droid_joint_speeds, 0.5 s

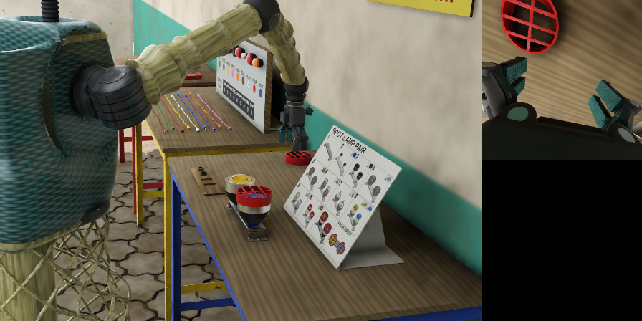R joints 114 10 17 67 -25 -52 50, 934 -208 89, -2 0 -100, -57 -82 1, 112. Torso joints 716. Base. Camera -992 -1334 751, 78 55 -31, 58 -81 3

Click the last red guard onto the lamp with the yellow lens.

[-0.48, -0.19, 0.05, -0.98, 0.12, -0.44, -0.12, 0.00, 0.000, 0.000, 0.000, 0.000]
